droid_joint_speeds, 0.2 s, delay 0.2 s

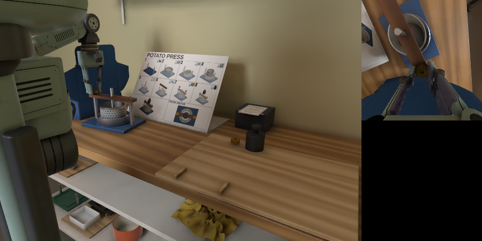R joints -72 108 76 72 76 108 110, 707 317 138, 0 0 -100, -90 43 0, 27. Torso joints 576. Base. Camera -60 -438 356, 85 41 -33, 43 -90 0

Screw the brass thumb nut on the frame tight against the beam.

[0.01, -0.07, -0.09, 0.01, 0.09, 0.07, 1.81, 0.68, 0.000, 0.000, 0.000, 0.00]
